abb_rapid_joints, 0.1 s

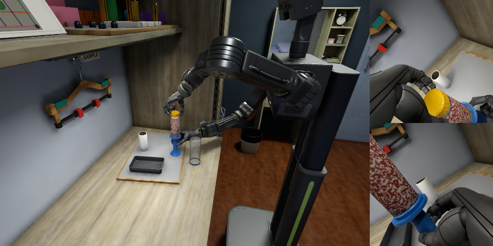R joints 20 11 -55 85 -43 -27 149, 541 94 77, 40 88 -26, 91 -42 0, 18, tips 12 22 105, 19 52 106, 6 53 105, -9 36 47, -18 35 43. L joints 118 32 -126 111 66 -54 85, 539 100 244, -2 1 -100, -100 8 2, 49, tips 13 -8 105, 20 -70 105, 5 -70 106, -8 -34 53, -18 -33 48. Torso joints 818. Base. Camera 292 941 634, 21 -87 -45, -97 -23 1
T_ROB_R: MoveAbsJ [20.1,10.9,-55.2,85.4,-42.9,-26.8,149.3], vmax, fine, tool0;
T_ROB_R: g_MoveTo 18.1;
T_ROB_R: Set_thumb [11.7,21.9,104.7];
T_ROB_R: Set_index [19.4,52.2,105.7];
T_ROB_R: Set_middle [5.7,53.0,105.0];
T_ROB_R: Set_ring [-8.8,35.9,46.9];
T_ROB_R: Set_little [-18.4,34.9,42.5];
T_ROB_L: MoveAbsJ [118.4,32.1,-125.7,111.4,66.3,-54.2,84.7], vmax, fine, tool0;
T_ROB_L: g_MoveTo 48.9;
T_ROB_L: Set_thumb [12.7,-8.1,104.6];
T_ROB_L: Set_index [19.9,-69.5,105.1];
T_ROB_L: Set_middle [4.7,-69.7,105.6];
T_ROB_L: Set_ring [-8.2,-33.8,53.1];
T_ROB_L: Set_little [-17.8,-33.0,48.2];
Set_torso [817.5];
Set_base [0.0,0.0,0.0];

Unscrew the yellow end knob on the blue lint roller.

T_ROB_R: MoveAbsJ [19.9,10.6,-54.9,84.9,-43.7,-26.5,149.5], vmax, fine, tool0;
T_ROB_R: g_MoveTo 3.1;
T_ROB_R: Set_thumb [9.7,49.9,93.7];
T_ROB_R: Set_index [17.0,36.3,99.6];
T_ROB_R: Set_middle [4.7,40.2,99.2];
T_ROB_R: Set_ring [-9.0,36.1,46.8];
T_ROB_R: Set_little [-18.1,34.9,42.5];
T_ROB_L: MoveAbsJ [115.6,39.9,-124.2,107.2,83.1,-35.7,34.6], vmax, fine, tool0;
T_ROB_L: g_MoveTo 49.1;
T_ROB_L: Set_thumb [12.4,-8.7,104.6];
T_ROB_L: Set_index [19.9,-69.7,105.1];
T_ROB_L: Set_middle [4.7,-69.8,105.6];
T_ROB_L: Set_ring [-8.2,-34.0,54.8];
T_ROB_L: Set_little [-17.5,-32.9,48.5];
